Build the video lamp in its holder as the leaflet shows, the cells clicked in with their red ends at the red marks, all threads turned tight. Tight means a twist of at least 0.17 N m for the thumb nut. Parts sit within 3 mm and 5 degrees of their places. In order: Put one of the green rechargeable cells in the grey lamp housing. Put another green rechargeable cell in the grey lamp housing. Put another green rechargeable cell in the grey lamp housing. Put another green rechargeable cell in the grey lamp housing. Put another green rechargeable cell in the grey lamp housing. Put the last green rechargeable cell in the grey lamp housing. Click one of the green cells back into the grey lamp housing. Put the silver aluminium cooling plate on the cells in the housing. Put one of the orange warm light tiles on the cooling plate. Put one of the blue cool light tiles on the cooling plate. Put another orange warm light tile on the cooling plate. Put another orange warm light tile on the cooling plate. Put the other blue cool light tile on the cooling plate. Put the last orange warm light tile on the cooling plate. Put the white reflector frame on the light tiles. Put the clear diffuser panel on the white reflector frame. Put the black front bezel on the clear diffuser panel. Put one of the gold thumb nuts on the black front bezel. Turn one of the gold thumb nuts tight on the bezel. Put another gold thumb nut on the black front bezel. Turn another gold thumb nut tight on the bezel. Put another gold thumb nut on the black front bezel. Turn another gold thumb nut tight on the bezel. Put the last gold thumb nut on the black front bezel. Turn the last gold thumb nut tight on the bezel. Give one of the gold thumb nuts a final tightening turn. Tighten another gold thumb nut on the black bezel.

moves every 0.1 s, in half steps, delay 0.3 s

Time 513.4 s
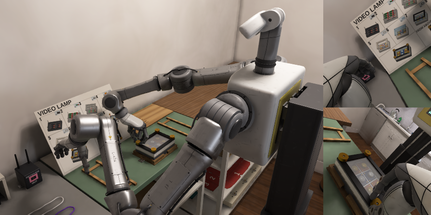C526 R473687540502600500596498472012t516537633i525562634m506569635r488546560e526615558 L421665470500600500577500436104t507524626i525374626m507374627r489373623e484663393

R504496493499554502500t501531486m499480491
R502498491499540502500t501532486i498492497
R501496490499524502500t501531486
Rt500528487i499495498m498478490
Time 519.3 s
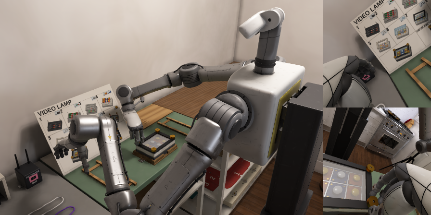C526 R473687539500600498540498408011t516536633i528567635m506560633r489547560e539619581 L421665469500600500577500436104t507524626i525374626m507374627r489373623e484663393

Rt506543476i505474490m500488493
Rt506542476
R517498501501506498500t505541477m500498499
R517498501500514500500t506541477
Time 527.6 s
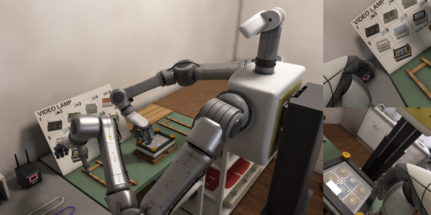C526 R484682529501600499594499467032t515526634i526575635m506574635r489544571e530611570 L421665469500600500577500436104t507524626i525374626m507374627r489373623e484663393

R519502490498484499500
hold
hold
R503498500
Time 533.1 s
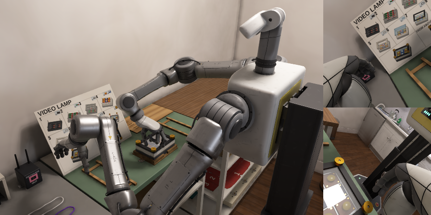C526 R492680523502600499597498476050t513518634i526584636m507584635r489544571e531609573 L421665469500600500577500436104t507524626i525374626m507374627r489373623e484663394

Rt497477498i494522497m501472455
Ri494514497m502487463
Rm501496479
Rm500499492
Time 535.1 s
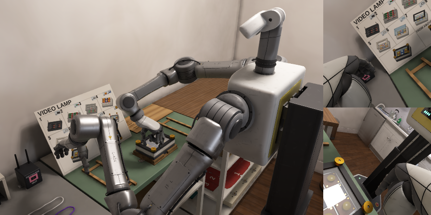C526 R492680523502600499597498476033t513514634i516580635m507547580r489544571e531609573 L421665469500600500577500436104t507524626i525374626m507374627r489373623e484663394

Rt500508499i501488498m500500499r500500499
Rt500499500i500499500m500501500r500499500
Rt500502500
Ri499506501m500500501r500500501
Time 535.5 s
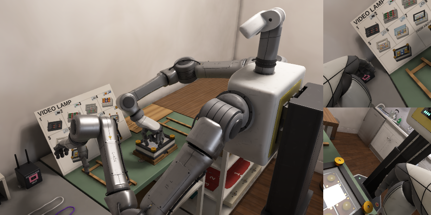C526 R492680523502600499597498476022t514522634i517574635m507547580r489544571e531609573 L421665469500600500577500436104t507524626i525374626m507374627r489373623e484663394

hold
hold
hold
hold
hold
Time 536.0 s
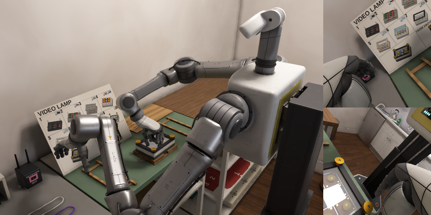C526 R492680523502600499597498476021t514524634i516576636m507547581r489543572e531609573 L421665469500600500577500436104t507524626i525374626m507374627r489373623e484663394

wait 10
R504500501502496501500
R504504501502488501500
R506508500500480503500
R506508500500474503500
R504506501502478501500
R504504501500484500500
R503502500
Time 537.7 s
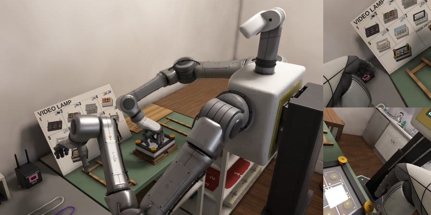C526 R493682523501600500599499487021t514524634i516576636m507547581r489543572e530609571 L421665469500600500577500436104t507524626i525374626m507374627r489373623e484663394

R503500500
hold
hold
R503504503t501504500i500495500
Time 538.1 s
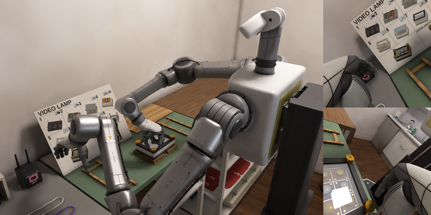C526 R493683523501600500600499496021t514524634i516576636m507547581r489543572e530609569 L421665469500600500577500436104t507524626i525374626m507374627r489373623e484663394

R502512504t501507500i500492500
R502516504t501510501i500494500
R503514503t501509501i500494500
R504508501t500499500
Rt501513495i502484495m500500498r500500498
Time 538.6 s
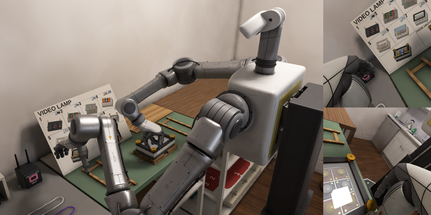C526 R493685524501600500600499496013t515529634i516571636m507547581r489543572e530610569 L421665469500600500577500436104t507524626i525374626m507374627r489373623e484663394

Rt503528488i505472488m500500496r500500497
Rt504535485i507467484r500500497
Rt505541481i508463480m500500496r500500497
Rt505542479i508461478m500500497r500500497
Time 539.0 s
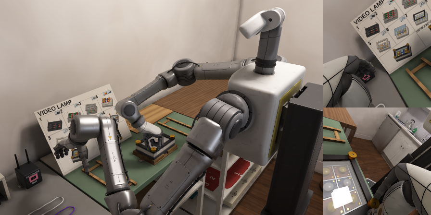C526 R493687524501600500600499496009t515531634i517567635m507547579r489543571e530611569 L421665469500600500577500436104t507524626i525374626m507374627r489373623e484663394

Rt505542479m500500497r500500497
Rt505540481i508462479m500500497r500500497
R503498503502500501500t504537483i507464481m500500497r500501497
Rt504535485i507466483m500500497r500501497
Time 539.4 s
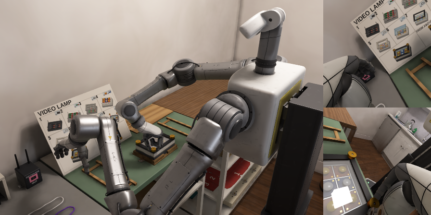C526 R493687524501600500600499497008t516533634i517566635m507547575r489544567e530611569 L421665469500600501577500436104t507524626i525374626m507374627r489373623e484663394

Rt504532486i506469485m500500497r500501497
R502498504500510500500t503530488i506471487m500500497
R502498504500520500500t503529488i505472487m500501498r500501498
R503498505499524502500t503529489m500501498
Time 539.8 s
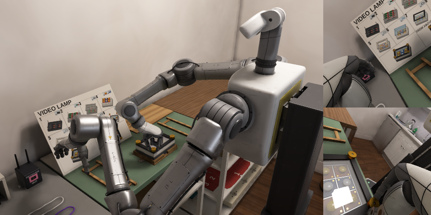C526 R493687524500600500600500497008t516532634i517566635m507547571r489544563e530611569 L421665469500600501577500436104t507524626i525374626m507374627r489373623e483663394

R503498505499522502500t503528489i505473488r500502499
R503498505500514500500t503531487i503471486
R503498505t504533486i504470485
R503498505502502501500t504534486i505469485
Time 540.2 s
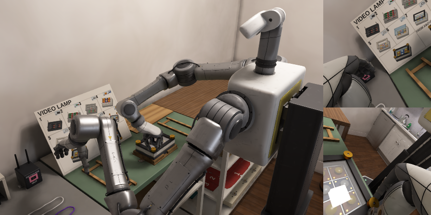C526 R493687524500600499599500484009t516532634i519566635m507548568r489546560e531612571 L421665469500600501577500436104t507524626i525374626m507374627r489373623e483663394

Rt505536484i506467483
Rt505538483i507466482
Rt506541480i508463479
Rt506544478i509460477
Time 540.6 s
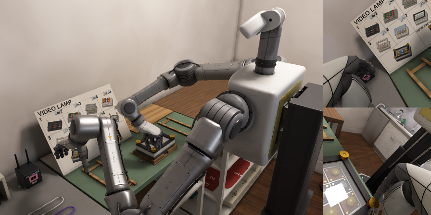C526 R492687523500600500598500480008t516532634i517566635m507548568r489547560e531612572 L421665469500600501577500436104t507524626i525374626m507374627r489373623e483663394

R504498508500504500500t506544477i509460476
R505498509500514500500t506544477
R505498509500524500500t506544477
R505498509500528500500t506544477
R504498508502528501500t506544477
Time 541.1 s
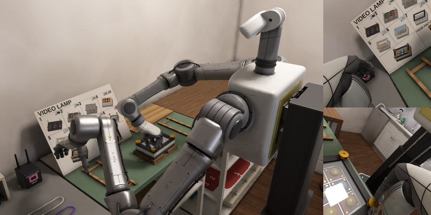C526 R492687523500600499597500476008t516533634i517565635m507548568r489547560e532613572 L421665469500600501577500436104t507524626i525374626m507374627r489373623e483663394

R503496505502518501500t506543478i509459476
Rt506542478
Rt506542478
Rt506542478
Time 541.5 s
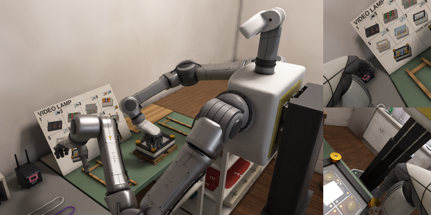C526 R492687524500600500592500460007t516534633i517566635m507548568r489547560e534614576 L421665470500600500577500436104t507524626i525374626m507374627r489373623e483663394

R505498504500502500500t506542478
R505498504500512500500t506542478
R503496503500522500500t506542478
R505496504500528500500t506542478
R503498503500528500500t506542478
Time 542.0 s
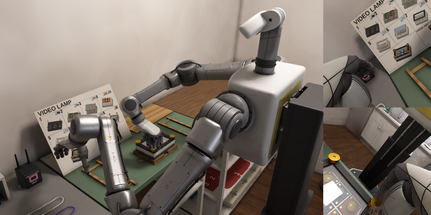C526 R492687524500600500591500458007t516534633i517566635m507548568r489547560e535614577 L421665469500600501577500436104t507524626i525374626m507374627r489373623e484663394

R503498503499518502500t506542478
Rt506542478
Rt506542478i509458475
Rt506542478
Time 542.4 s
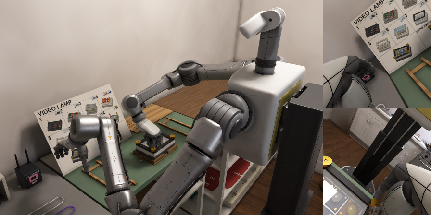C526 R492687524501600500582499443007t516534633i517566635m507548568r489547560e537616580 L421665470500600500577500436104t507524626i525374626m507374627r489373623e484663394

Rt506542478
Rt506542478
Rt506542478
Rt506542478
Rt504533486i506467483
Rt501512497i502488496
Rt500499500i500501500
R503498500502502501500
R503498500i499501500
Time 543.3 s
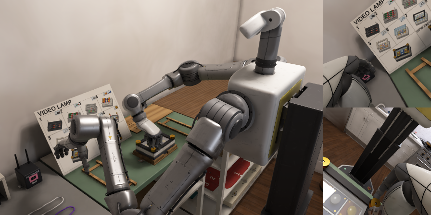C526 R493687524500600499582499442008t516533633i518566635m507548568r489547560e537616580 L421665469500600501577500436104t507524626i525374626m507374627r489373623e484663394

Rt500500499
Rt500498500i500502500
Rt499493500i500507500m500499503r500499503
Rt499493501i500509500m500499506r500497506
Ri499506500m500500506r500497507
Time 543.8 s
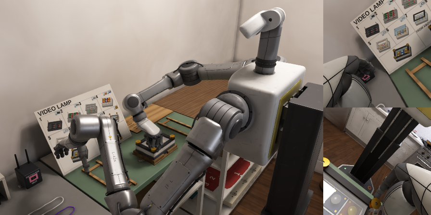C526 R493687524500600500581500442012t515531633i517569635m507548568r489547560e537616580 L421665470500600500577500436104t507524626i525374626m507374627r489373623e484663394

Rt500499500i500501500m499500507r500498507
Ri500499500m499500506
Rm500500505r500500503
hold
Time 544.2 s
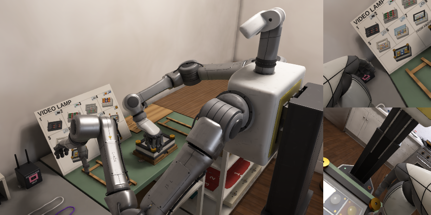C526 R493687524500600500581500442022t514524634i516577635m507547575r489544568e537616580 L421665469500600500577500436104t507524626i525374626m507374627r489373623e484663393

R503496500r500500501
R503490500
R504484501
R504478501
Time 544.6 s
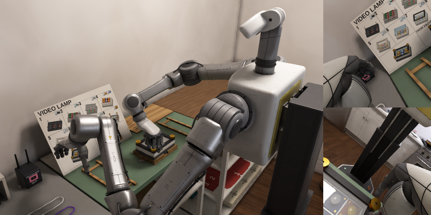C526 R493687524500600500581500442020t514525634i517576635m507547580r489543571e537615580 L421665469500600500577500436104t507524626i525374626m507374627r489373623e484663393

R508476506500498500500
R522482524500492500500
R541492545498484499500
R559498570500476497500
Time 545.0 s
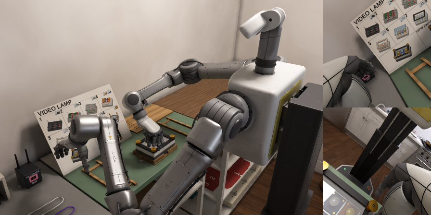C526 R493683525500600500581500442021t514525634i517576635m507547580r489543571e538613582 L421665469500600500577500436104t507524626i525374626m507374627r489373623e484663393

R571500586500472497500
R574502589501470498500
R570504582501470498500
R552504559500478497500
